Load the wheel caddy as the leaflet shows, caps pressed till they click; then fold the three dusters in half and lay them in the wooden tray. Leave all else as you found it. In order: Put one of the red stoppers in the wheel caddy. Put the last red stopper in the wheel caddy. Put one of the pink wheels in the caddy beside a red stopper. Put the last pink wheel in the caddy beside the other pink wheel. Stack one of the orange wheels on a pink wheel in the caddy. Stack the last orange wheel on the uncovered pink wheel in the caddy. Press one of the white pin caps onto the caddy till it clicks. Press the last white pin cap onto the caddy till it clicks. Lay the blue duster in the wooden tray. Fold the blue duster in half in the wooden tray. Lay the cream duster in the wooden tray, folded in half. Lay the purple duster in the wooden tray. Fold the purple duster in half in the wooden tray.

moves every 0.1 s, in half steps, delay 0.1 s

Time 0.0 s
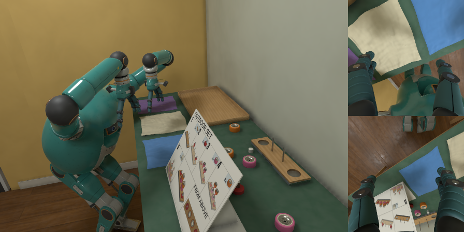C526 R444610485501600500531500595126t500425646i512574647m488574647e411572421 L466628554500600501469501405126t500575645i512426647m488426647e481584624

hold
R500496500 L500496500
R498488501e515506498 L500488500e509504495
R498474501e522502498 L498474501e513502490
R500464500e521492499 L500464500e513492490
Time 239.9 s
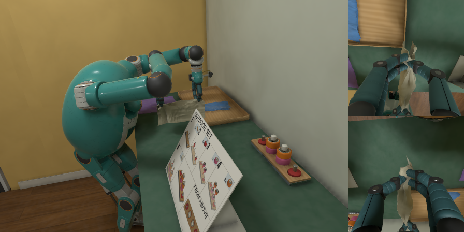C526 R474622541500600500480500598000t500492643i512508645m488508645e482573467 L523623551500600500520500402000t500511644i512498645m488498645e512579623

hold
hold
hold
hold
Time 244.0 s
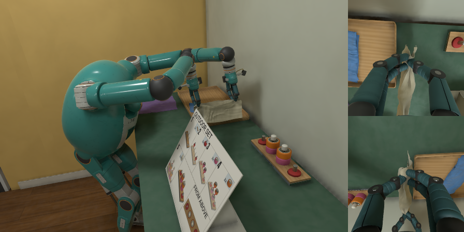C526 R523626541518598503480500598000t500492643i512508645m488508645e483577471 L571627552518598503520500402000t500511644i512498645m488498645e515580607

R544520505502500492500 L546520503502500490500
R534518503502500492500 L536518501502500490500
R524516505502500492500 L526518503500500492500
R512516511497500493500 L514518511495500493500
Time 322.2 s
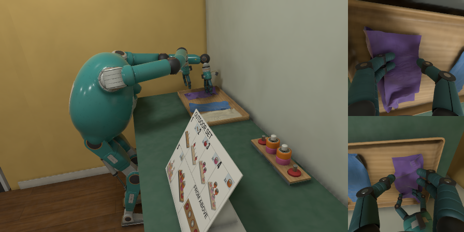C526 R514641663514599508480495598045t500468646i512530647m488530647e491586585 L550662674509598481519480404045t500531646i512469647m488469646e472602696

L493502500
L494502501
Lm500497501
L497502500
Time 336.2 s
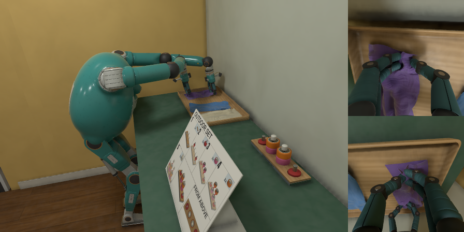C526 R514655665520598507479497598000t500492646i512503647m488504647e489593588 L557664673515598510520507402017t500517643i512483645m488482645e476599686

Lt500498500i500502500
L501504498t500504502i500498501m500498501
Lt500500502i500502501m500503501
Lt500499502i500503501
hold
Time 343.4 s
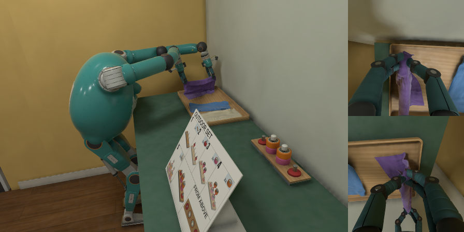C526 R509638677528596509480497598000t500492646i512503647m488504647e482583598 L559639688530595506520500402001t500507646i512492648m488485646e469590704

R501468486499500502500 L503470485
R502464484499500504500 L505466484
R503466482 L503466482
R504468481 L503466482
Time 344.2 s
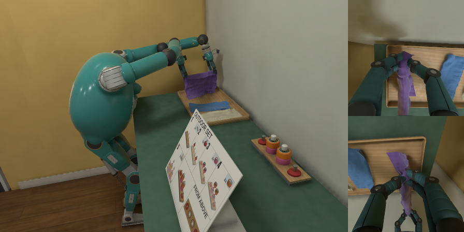C526 R510624670524597508480497598000t500492646i512503647m488504647e486576592 L560626681530595506520500402001t500507646i512492648m488485646e472583699

R504472478498500503500 L505472476
R504472478 L504474478
R504474478500500503500 L505474479
R505474476500500503500 L505476476
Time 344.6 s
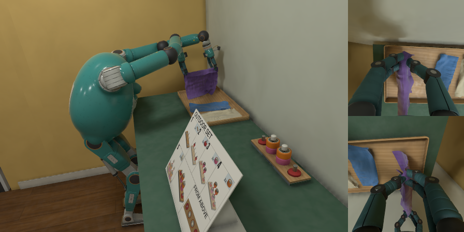C526 R510619666523597507480497598000t500492646i512503647m488504647e488572588 L561620677530595506520500402001t500507646i512492648m488485646e474580695

R504476474 L504474474
R504474474498500503500 L504476474
R504474474 L506476472
R506476472500500503500 L506476475
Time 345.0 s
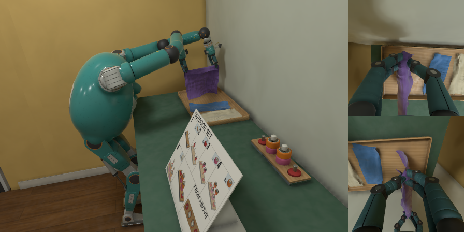C526 R511613660520598507480497598000t500492646i512503647m488504647e491570583 L562614671530595506520500402001t500507646i512492648m488485646e475576690

R504478471500500503500 L506476472
R505478469 L505478469
R505478469498500503500 L505480469
R506478467e507486473 L507480470
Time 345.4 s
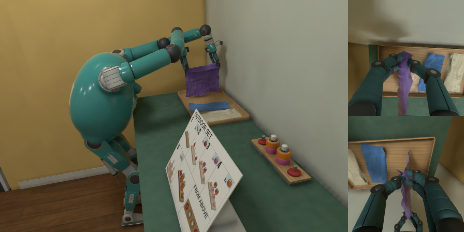C526 R512608653519598507479497598000t500492646i512503647m488504647e493568577 L563609664530595506520500402001t500507646i512492648m488485646e477573683

R505480469499500504500e507484470 L505480469
R505482469 L504482471
R504486474 L505486476
R503490482 L504490481
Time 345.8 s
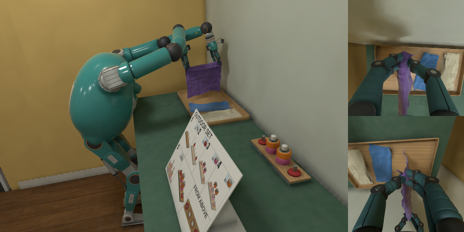C526 R513604647517598507480497598000t500492646i512503647m488504647e495565572 L565605658530595506520500402001t500507646i512492648m488485646e478570676

R503494490 L504494488
R501498496499500502500
R500500497
hold
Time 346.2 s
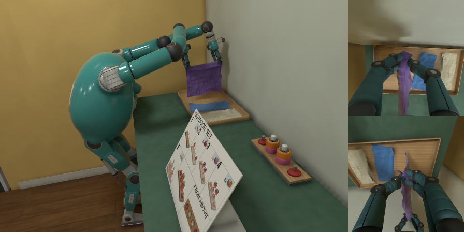C526 R514603644516598507480497598000t500492646i512503647m488504647e495565569 L565604656530595506520500402001t500507646i512492648m488485646e479569672

L500500500
hold
hold
hold
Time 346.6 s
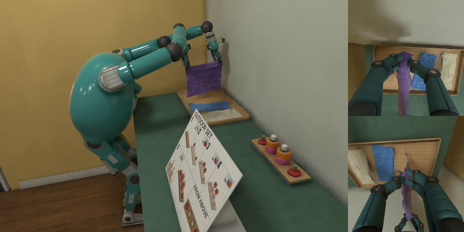C526 R514603644516599506480497598000t500492646i512503647m488504647e495565569 L565604656530595506520500402001t500507646i512492648m488485646e479569672

hold
hold
hold
hold
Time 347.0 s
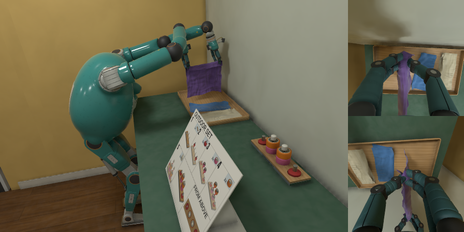C526 R514603644516599506480497598000t500492646i512503647m488504647e495565569 L565604656530595506520500402001t500507646i512492648m488485646e479569672

hold
hold
hold
hold
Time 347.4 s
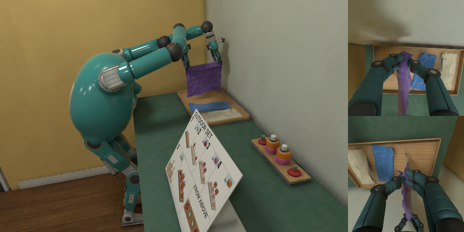C526 R514603644516599506480497598000t500492646i512503647m488504647e495565569 L565604656530595506520500402001t500507646i512492648m488485646e479569672

hold
hold
hold
hold
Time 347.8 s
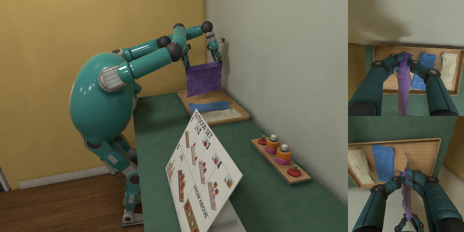C526 R514603644516599506480497598000t500492646i512503647m488504647e495565569 L565604656530595506520500402001t500507646i512492648m488485646e479569672

R499502492 L499504492
R498506482 L498508482
R497508473 L497512473
R495510469 L497516470
R494512474 L496518475
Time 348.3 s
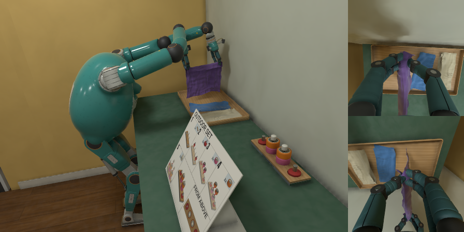C526 R513604641516598506480497598000t500492646i512503647m488504647e497566566 L565606653530595506520500402001t500507646i512492648m488485646e479570672

R496514485 L497516483
R497512498 L498514496
R496512509 L497514508
R495512521 L498512520
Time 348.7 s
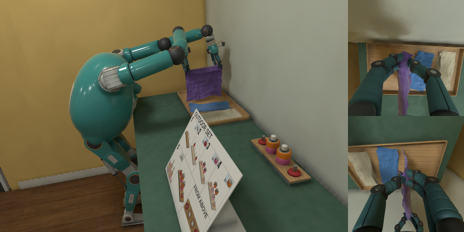C526 R513606637516598506480497598000t500492646i512503647m488504647e498568562 L564609649530595506520500402001t500507646i512492648m488485646e479572672

R496512529 L497512528
R494512533 L495512534
R493512534 L494514535
R494514533 L494512533
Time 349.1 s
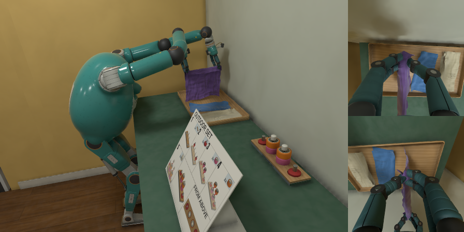C526 R512609643516599506480497598000t500492646i512503647m488504647e497569567 L563612654530595506520500402001t500507646i512492648m488485646e479574678

R493514530 L495514531
R494514525501500498500 L496514526
R494514525 L496516526
R494516525503500500500 L496516526i500509497m500504499
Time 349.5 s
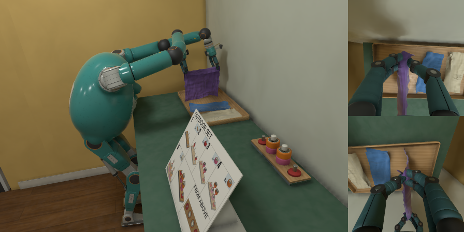C526 R510612649516599506480497598000t500492646i512503647m488504647e495570573 L562614660530595506520500402001t500507646i512492648m488485646e477576685

R494518525 L496516526m500503499
R495518524 L497518525i500508497
R495518524501500498500 L497518525
R495518524 L497518525t500492497i500509497m500504499
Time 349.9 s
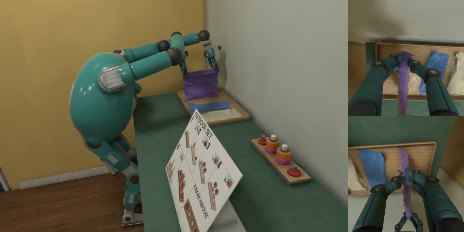C526 R509616655517598507480496598000t500492646i512503647m488504647e494572577 L561618666530595506520500402001t500507646i512492648m488485646e476578690

R494518523 L495518524t500493497i500508497m500503499
R495516521 L496518522t500492497m500504499
R495514516 L498514516t500491496i500509496
R496510512503500500500 L499510512t500490495i500510495m500505498
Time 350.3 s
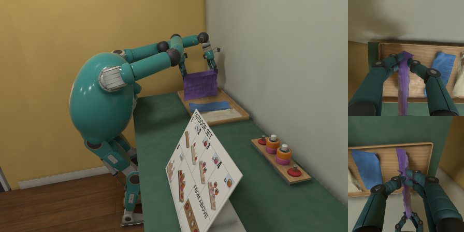C526 R508620660517598508480496598000t500492646i512503647m488504647e492574582 L560622671530595506520500402001t500507646i512492648m488485646e474580694

R497506508 L500508507t500489495i500511495m500506498
R498504503 L499504504t500488495i500512495m500507498
Lt500487494i500513495m500508498
hold
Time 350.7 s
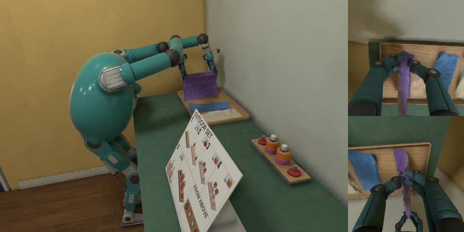C526 R508621662517598509480495598000t500492646i512503647m488504647e492575583 L560624673530595506520500402001t500506646i512492648m488485646e474581695

Lm500507497
Lm500507497
hold
R499502502 L500502503
R498506506 L501506506
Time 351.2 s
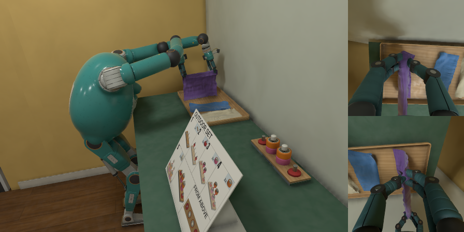C526 R508621662517598509480495598000t500492646i512503647m488504647e492575583 L559624673530595506520500402001t500506646i512491648m488486646e473581696

R498512513 L501512513
R497516518e491500516 L499516519
R495518521 L498520523
R495518521503500500500 L498520523502500501500
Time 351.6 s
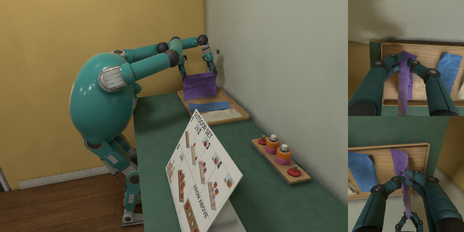C526 R508624665517598509480495598000t500492646i512503647m488504647e491576585 L559626676530595506520500402001t500506646i512491648m488486646e473582697

R495520521 L498520520
R495520521 L499520519
R495520521 L498520520
R495520521503500500500 L498520523
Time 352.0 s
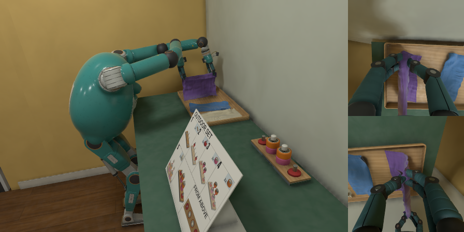C526 R507628669517598510480494598000t500492646i512503647m488504647e489578589 L558631680530595507520501402001t500506646i512491648m488486646e472584700

R495520521 L499518522501500498500
R495520521 L499520522503500500500
R495520521 L499520522
R495520521503500500500 L499520522
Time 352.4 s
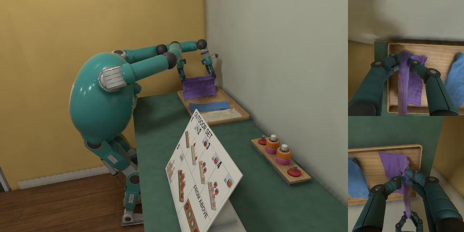C526 R506632673518598511480493598000t500492646i512503647m488504647e487580592 L558635685530595508520502402001t500506646i512491648m488486646e470587702

R495520521 L499520522
R493520520 L499520522
R492520521 L498520520
R494520523503498500500 L498518520502500501500
